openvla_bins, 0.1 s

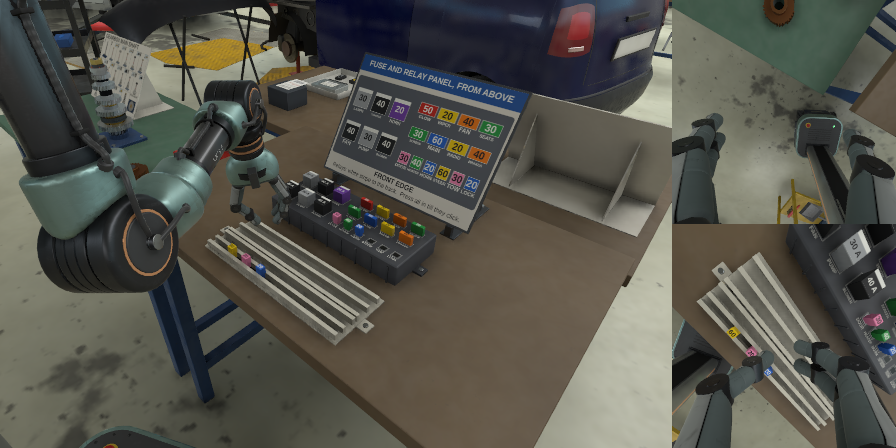R -135 -16 818, 10 72 69, 97 -24 11, 21, tips 0 -20 146, 12 19 147, -12 18 147. L -732 -303 1010, -1 81 59, 96 18 -23, 126, tips 0 75 145, 12 -74 147, -12 -74 147. Base. Camera 1442, 1 -81 -59

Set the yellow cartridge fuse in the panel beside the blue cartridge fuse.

113 133 131 128 128 128 42 128 128 128 128 128 128 128 128 128 128 128 128 128 128 128 255 128 128 128 128 128 128 128 128 128 128 128 128
